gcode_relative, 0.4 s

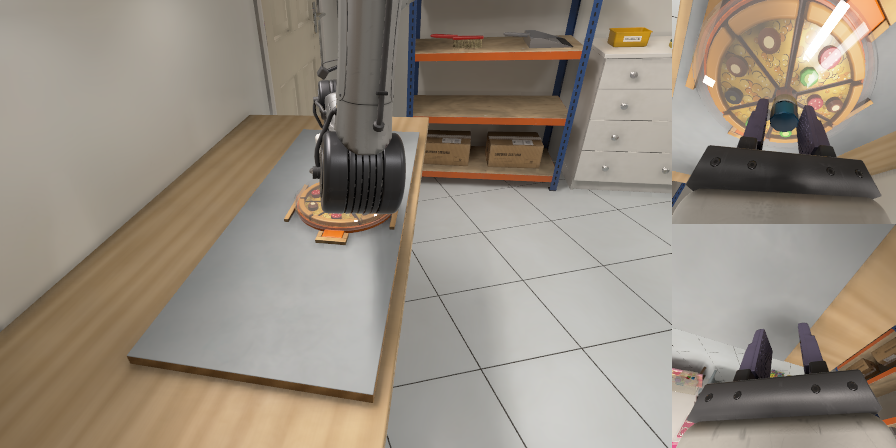R 208 -341 127, -1 0 -100, 64 -77 0, 35. L 159 29 80, 0 0 -100, 85 53 -1, 38. Base. Camera -70 800 495, 26 -80 -54, -96 -27 -6

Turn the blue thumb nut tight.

T2 G91 G1 X0.2 Y-0.6 Z-0.2 A-0.1 B-0.1 C49.0 S37.5
